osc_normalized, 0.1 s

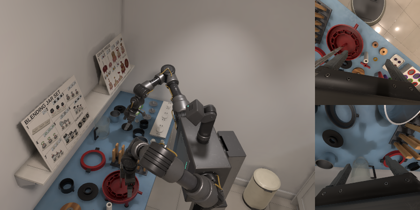R 413 -489 182, 36 2 -93, -4 100 0, 100. L 410 80 271, 0 0 -100, 0 100 0, 110. Base. Camera 476 840 1364, -16 -78 -60, -99 13 10

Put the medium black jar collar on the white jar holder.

[0.064, 0.062, 0.022, 0.022, -0.138, 0.018, -0.82, 0.000, 0.000, 0.000, 0.000, 0.000, 0.000, -1.00, 0.000, 0.000, 0.000]
